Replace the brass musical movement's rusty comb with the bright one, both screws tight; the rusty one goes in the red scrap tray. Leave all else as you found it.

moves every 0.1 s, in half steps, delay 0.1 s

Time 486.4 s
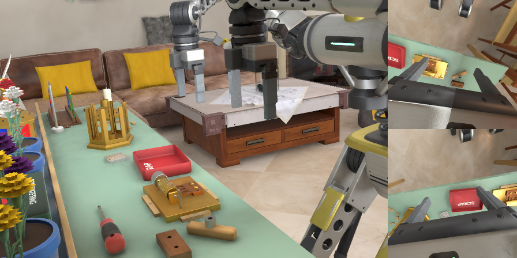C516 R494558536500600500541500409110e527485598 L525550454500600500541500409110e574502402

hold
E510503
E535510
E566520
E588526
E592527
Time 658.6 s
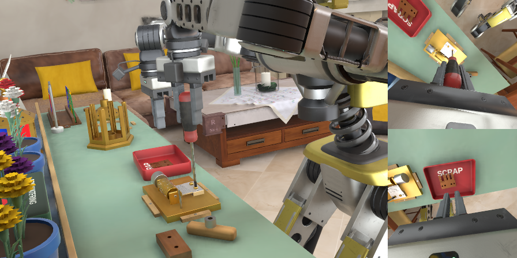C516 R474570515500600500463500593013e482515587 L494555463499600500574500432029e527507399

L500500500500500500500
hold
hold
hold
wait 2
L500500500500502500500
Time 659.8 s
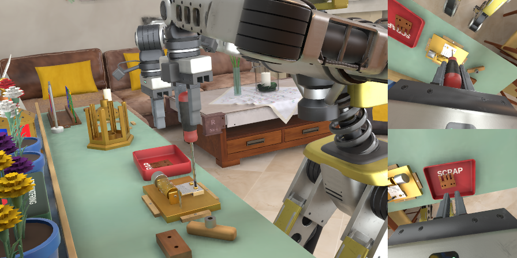C516 R474570515500600500463500593013e482515587 L494555463500600500560500420029e526508399

L500492500
L499484502500492500500
L499480502500480500500
L498486504500454500500
L498492504500428500500
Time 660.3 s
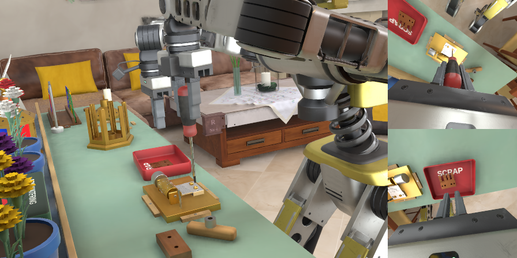C516 R474570515500600500463500593013e482515587 L494552463500600500566500425029e526507399

L497498505500408500500e507474504
L501500503502398501500
L499500502502394501500
L497502505500394500500
L499502506500396500500
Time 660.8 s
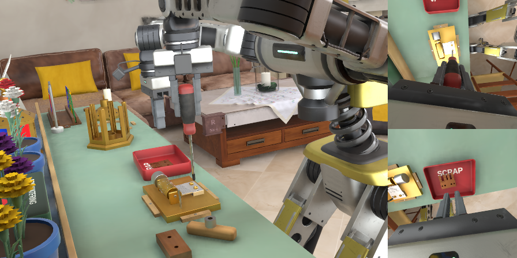C516 R474570515500600500463500593013e482515587 L494551464500600500600500509029e528501400

L497500505500396500500
L498500504500394500500e509472509
L497502505500392500500
L499502506500394500500
L497500505500396500500
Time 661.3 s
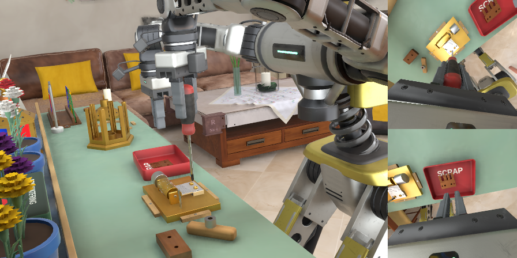C516 R474570516500600500463500593013e482516587 L493552466500600500547500588029e529495403

L498500504500396500500
L498500504500394500500e512468513
L498502504500392500500
L499502506500392500500
L499502506500394500500
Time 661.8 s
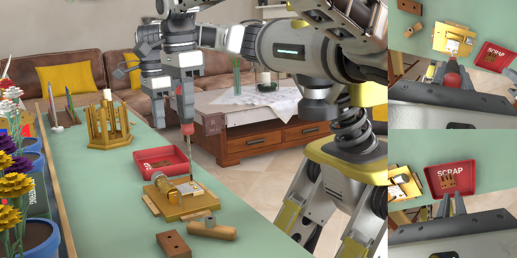C516 R474570515500600500463500593013e482515587 L493552467500600500451500587029e532487407

L498500504500396500500
L498500504500398500500
L500500504500404500500
L500500504498428499500
L498500504498456499500
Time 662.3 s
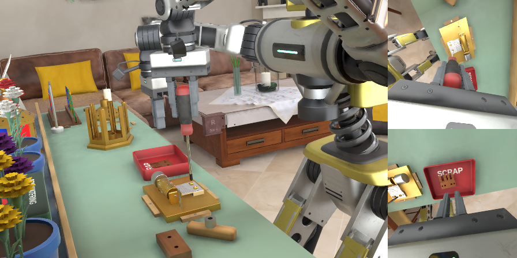C516 R474570515500600500463500593013e482515587 L492553468500600500401500513029e534480412

L499500502500480500500
hold
L501500498
hold
L500500500500500500500
L499504502
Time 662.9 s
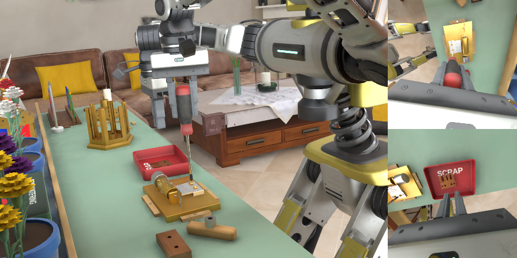C516 R474570515500600500463500593013e482515587 L492553468500600500400500500029e535479414

L499510502
L499516502
L499518502500506500500
L500516500500538500500
L500516500500572500500
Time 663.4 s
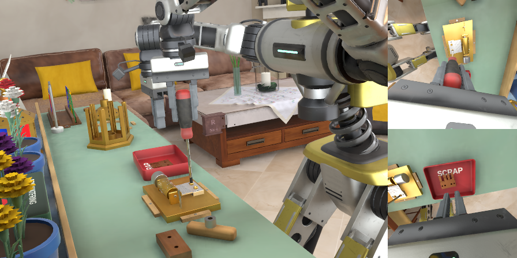C516 R474570515500600500463500593013e482515587 L492555469500600500400500505029e534479414

L502512496502588501500
L502510496502592501500
L500510500500592500500
L499510502498592499500
L496508498501592498500
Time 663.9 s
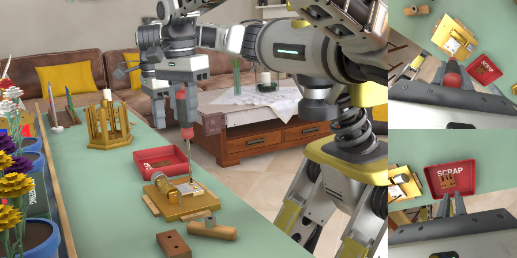C516 R474570515500600500463500593013e482515587 L492555469500600500435500576029e531486409

L497508496503592499500
L501508498502592501500
L499508502500592500500
L498510499500592500500
L499510502500594500500
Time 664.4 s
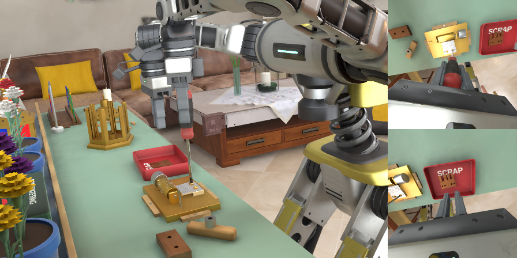C516 R474570516500600500463500593013e482515587 L492555469501600499514500599029e528493407

L501508498502592501500
L496510498503592499500
L497510501501592498500
L499508502500592500500
L500508500502592501500
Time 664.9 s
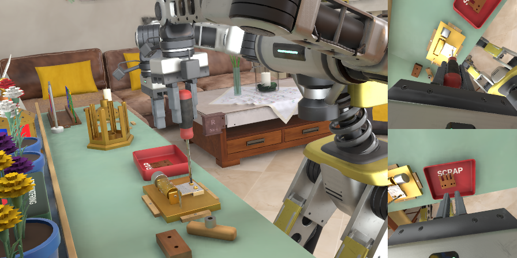C516 R474570515500600500463500593013e482515587 L492555469501600500579500562029e525500405

L498510499503592499500
L496510498503594499500
L500508500502594501500
L500510500502594501500
L499510502500594500500
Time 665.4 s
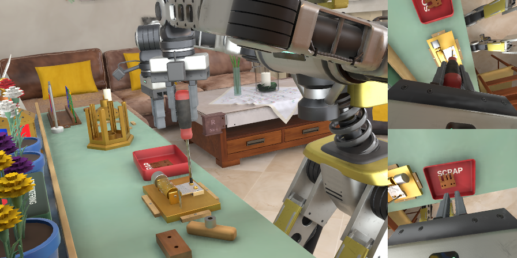C516 R474570515500600500463500593013e482515587 L492555468500600500597500474029e524505404

L499510502500594500500
L499510502500592500500
L499510502500572500500
L499508502500550500500
L500500500500486500500
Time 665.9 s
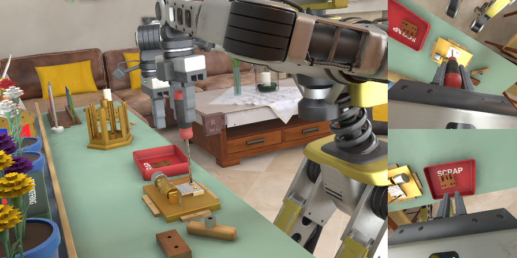C516 R474570515500600500463500593013e482515587 L492555469500600499557499418029e522509404

hold
hold
hold
hold
R499490493496492498537 L500496500
R497476483490480497500 L499490502
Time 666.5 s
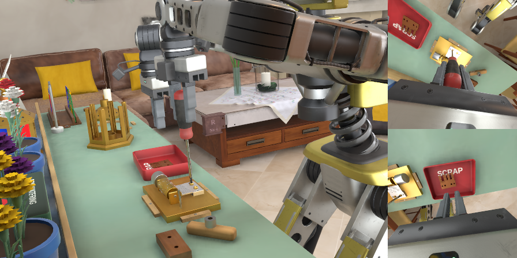C516 R474570515500600500463500593013e482515587 L492555469500600499564499423029e522509404

R496458469484462496500 L499478502504502502500
R494442459478448495500 L500466500511506505500
R494432450472442497500 L496456498524510510500
R493426447469440500500 L495452502535514515500
R493426447467438503500 L490468493542518519500
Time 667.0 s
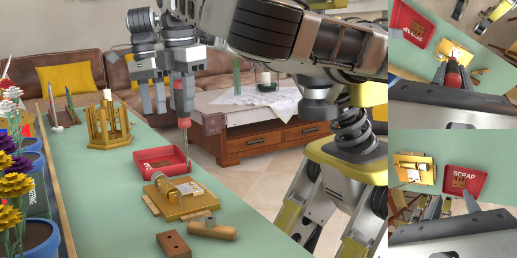C516 R472557507506599484432516572050e481514586 L492548469496600509561509421029e525508401

R494430445465438507500 L486486479545520523500
R499444439464438509500e489494481 L481508463547520526500
R508460435462438512500 L480520456545520530500
R518482429461442516500 L481522457540516527500
R525502428459446519500 L487520464533512523500
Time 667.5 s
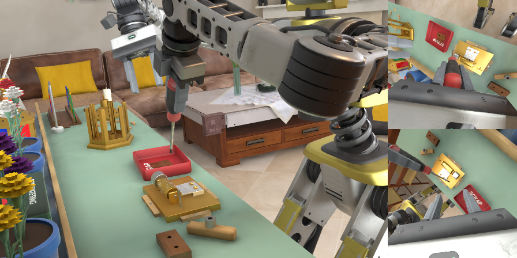C516 R472541491516590459404524515050e478512580 L487546462480584550539554425029e540525382

R529512430461448520500 L489514477521508515500
R527512433462454521500 L496508487512504508500
R521510450471466517500 L497502496
R514506469483480512500
R505502485491492504500
